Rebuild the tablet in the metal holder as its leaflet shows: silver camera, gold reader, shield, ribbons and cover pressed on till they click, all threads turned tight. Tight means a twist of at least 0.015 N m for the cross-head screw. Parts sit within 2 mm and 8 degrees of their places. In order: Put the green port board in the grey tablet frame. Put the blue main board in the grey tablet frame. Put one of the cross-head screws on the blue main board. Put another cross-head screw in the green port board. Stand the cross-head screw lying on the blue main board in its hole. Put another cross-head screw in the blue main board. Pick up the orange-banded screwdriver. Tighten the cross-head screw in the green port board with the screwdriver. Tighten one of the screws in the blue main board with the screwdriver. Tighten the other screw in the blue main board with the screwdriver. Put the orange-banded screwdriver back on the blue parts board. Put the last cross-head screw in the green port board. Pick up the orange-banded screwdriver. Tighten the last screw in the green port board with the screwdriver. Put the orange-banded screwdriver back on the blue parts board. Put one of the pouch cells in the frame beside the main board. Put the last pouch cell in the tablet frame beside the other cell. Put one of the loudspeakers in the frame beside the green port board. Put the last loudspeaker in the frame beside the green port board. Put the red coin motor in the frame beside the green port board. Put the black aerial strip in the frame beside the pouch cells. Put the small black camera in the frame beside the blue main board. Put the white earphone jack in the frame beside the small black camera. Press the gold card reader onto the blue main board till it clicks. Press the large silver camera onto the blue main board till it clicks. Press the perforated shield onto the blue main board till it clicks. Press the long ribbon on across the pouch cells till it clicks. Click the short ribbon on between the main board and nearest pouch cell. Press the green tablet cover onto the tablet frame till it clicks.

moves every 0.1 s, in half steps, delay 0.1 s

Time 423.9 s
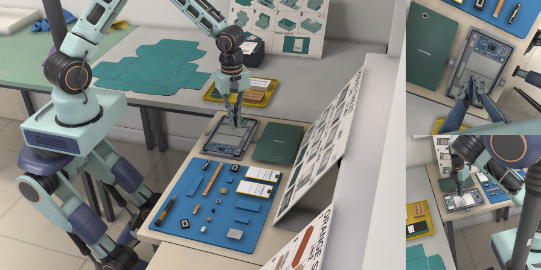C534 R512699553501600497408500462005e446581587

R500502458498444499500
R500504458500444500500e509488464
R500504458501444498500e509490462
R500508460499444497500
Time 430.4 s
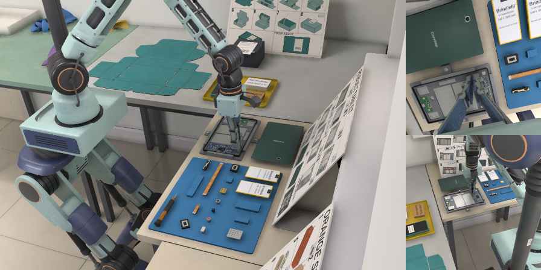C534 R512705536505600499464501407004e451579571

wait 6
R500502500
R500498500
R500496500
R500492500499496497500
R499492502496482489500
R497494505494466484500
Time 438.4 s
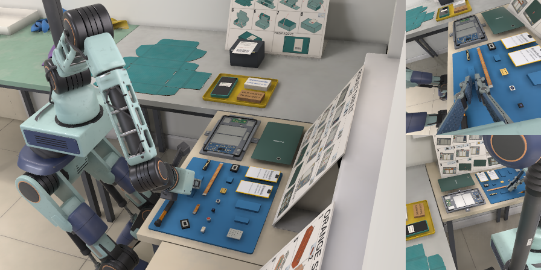C534 R479704489528569567593499463010e432589492

hold
R500502500503500499500
hold
R501502498503500499500
R503502499
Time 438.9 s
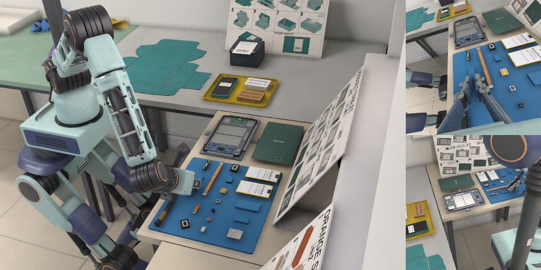C534 R479704489528568568593499463010e432590491

hold
hold
hold
hold
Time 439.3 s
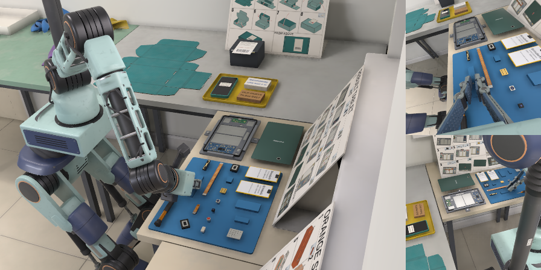C534 R479704489528568568593499463010e432590490

hold
hold
hold
hold
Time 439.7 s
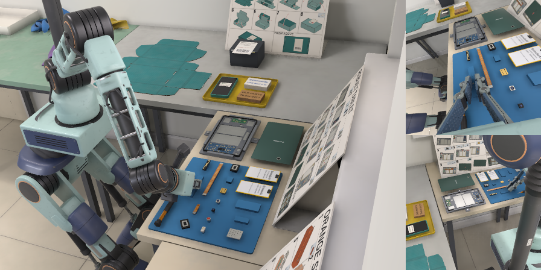C534 R479704489528568568593499463010e432590491

hold
hold
hold
hold
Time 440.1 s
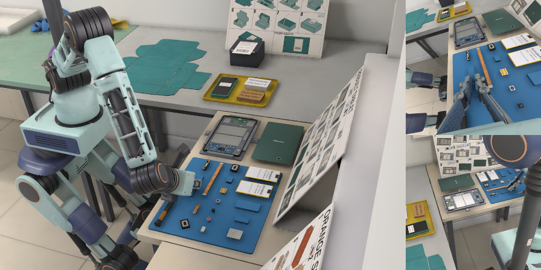C534 R479704489528568568593499463010e432590491

hold
hold
hold
hold
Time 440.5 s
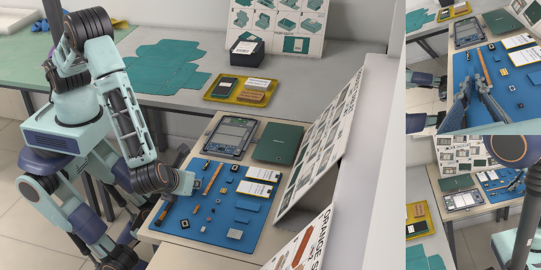C534 R479704489528568568593499463010e432590491

hold
hold
hold
hold
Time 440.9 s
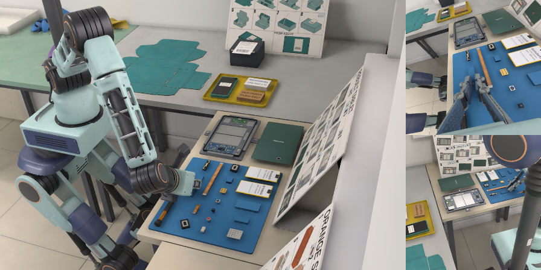C534 R479704489528568568593499463010e432590491

hold
R503500499
hold
R503498499
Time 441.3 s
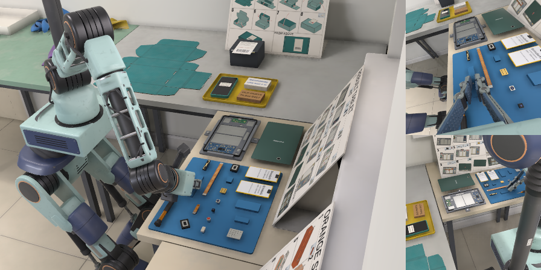C534 R480704489528568568593499463010e432590491

R500496500
hold
hold
hold
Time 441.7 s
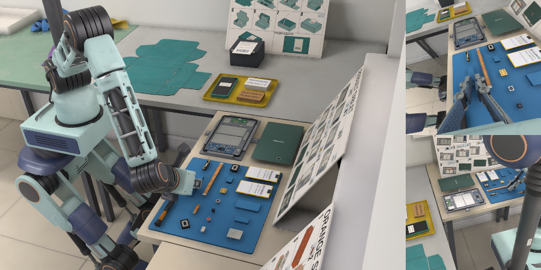C534 R480704489528568568593499463010e432590491

hold
hold
hold
hold
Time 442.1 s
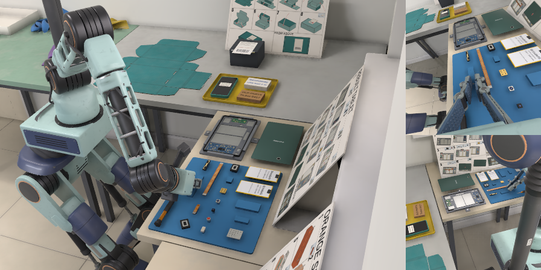C534 R480704489528568568593499463010e432590491

hold
hold
hold
hold
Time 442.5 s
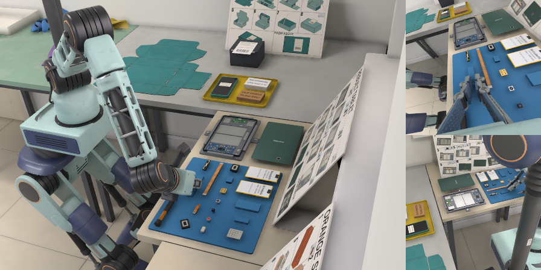C534 R480704489528568568593499463010e432590491

hold
hold
hold
hold
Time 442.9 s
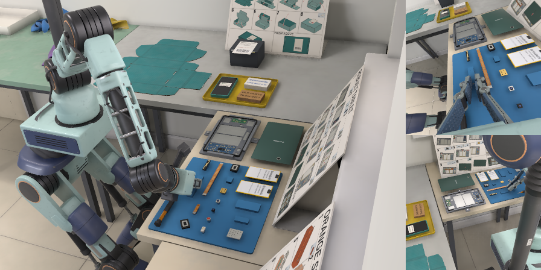C534 R480704489528568568593499463010e432590491

hold
hold
R499498502500500500503
R497498501500500500503
R495500502500500500497
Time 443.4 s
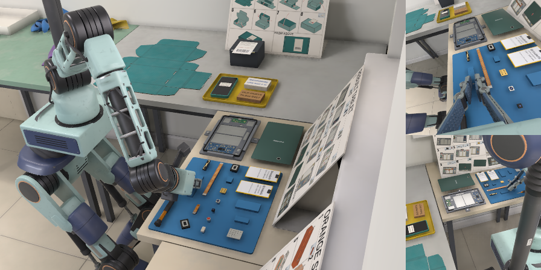C534 R479703489528568568593499463013e431589491

hold
hold
R498500499
hold
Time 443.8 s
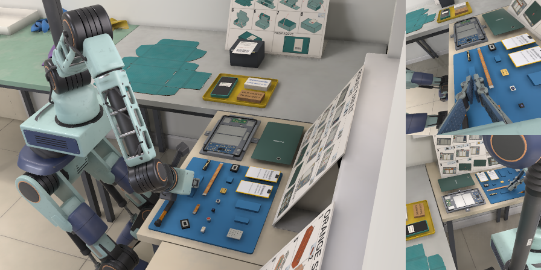C534 R479704489528568568593499463005e431589491

R500500500
hold
hold
R500500500500500500505
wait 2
